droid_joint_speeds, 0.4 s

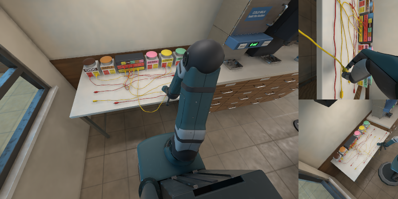R joints 13 24 139 -32 -55, 508 -124 65, 26 -57 -78, 88 47 -5, 1, tips 15 36 124, 16 59 126, 7 44 64. Torso joints 612. Base. Head -12 55. Camera 10 158 733, 56 -12 -82, -21 -98 0

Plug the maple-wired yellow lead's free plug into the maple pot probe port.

[-0.47, -0.04, -0.25, 0.35, -0.08, 1.00, 0.003, 0.021, -0.007, 0.002, -0.018, -0.008, 0.000, 0.003, -0.001, 0.000, 0.000, 0.000, 0.000, 0.00, 0.00]
